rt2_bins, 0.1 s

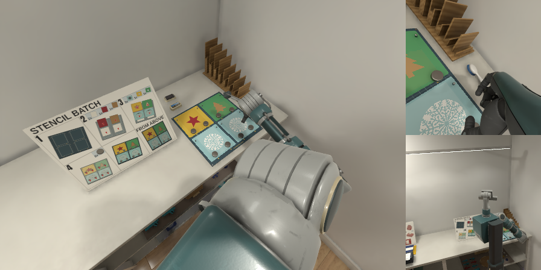R 270 -587 46, 0 0 -100, 15 -99 1, 26, tips 16 18 106, 16 75 107, 6 44 74, -10 41 65, -21 40 59. Base. Head -49 57. Camera 94 -58 673, 36 -41 -84, -76 -66 0

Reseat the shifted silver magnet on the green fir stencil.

0 146 124 129 128 128 112 185 128 128 128 128 128 128 128 128 128 128 128 128 128 128 128 128 128 128 128 128
